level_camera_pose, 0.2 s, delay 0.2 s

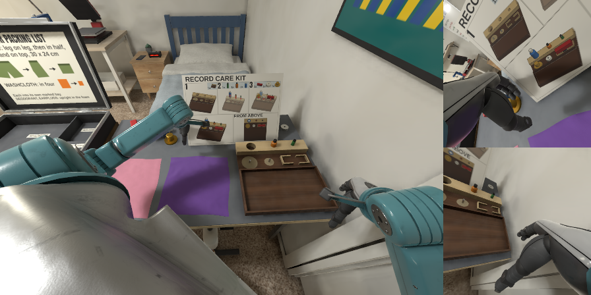R 307 413 164, 0 100 1, 64 0 77, 96, tips 15 -12 123, 21 106 124, 4 106 125. L -158 475 481, -13 99 -5, 22 -2 -98, 54, tips 15 -13 124, 21 -81 125, 4 -82 126. Base. Head 40 49. Camera 561, 0 75 66, 100 0 0
R577603291500600501564500577096t500500500i500500500m500500500 L461619370487599495522498402054t500500500i500500500m500500500 B500500500 E500500

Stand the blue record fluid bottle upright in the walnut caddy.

R577603291500600500564499577096 L433620376485598491544499410054 E499499
